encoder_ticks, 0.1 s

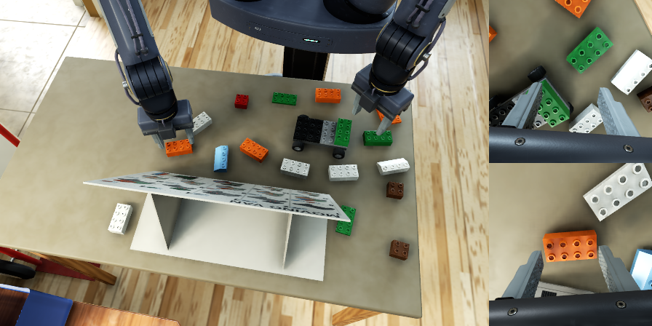R joints 12 56 16 94 -53 43 12, 500 -179 46, 0 0 -100, -48 88 0, 62. L joints -5 32 -15 129 -36 20 -7, 339 238 96, 0 0 -100, 53 85 0, 62. Torso joints 527. Base. Camera 853 164 773, -42 -20 -88, -34 94 -5
2182,2686,2233,3118,1444,2543,2185,62,1994,2413,1874,3518,1639,2279,1973,62,527,0,0,2048

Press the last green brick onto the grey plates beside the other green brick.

2182,2686,2233,3118,1444,2543,2185,62,1990,2420,1821,3523,1693,2248,2080,62,527,0,0,2048
